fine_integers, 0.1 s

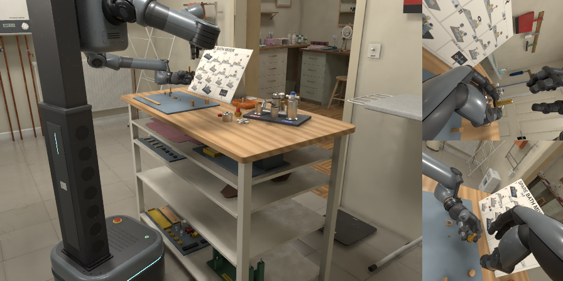R 518 -132 1100, -2 1 -100, 82 58 -1, 42, tips 17 17 124, 26 76 125, 6 76 124, -13 40 67. L 527 -86 1008, -48 -82 30, -78 56 28, 6, tips 17 -30 124, 25 -60 124, 6 -45 65, -13 -42 58. Base. Camera -808 -1313 1288, 73 60 -34, 63 -78 -1
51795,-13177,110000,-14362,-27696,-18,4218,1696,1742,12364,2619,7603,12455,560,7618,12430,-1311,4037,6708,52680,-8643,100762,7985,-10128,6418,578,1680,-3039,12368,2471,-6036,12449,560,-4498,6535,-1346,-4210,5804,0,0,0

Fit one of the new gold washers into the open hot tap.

52115,-10526,109183,-14070,-28022,98,4197,1702,1763,12364,2610,7608,12453,560,7626,12428,-1313,4039,6734,52650,-8650,100741,8009,-10133,6414,0,1857,-3827,12175,2469,-5338,12221,560,-4505,6536,-1324,-4134,5880,3,0,5
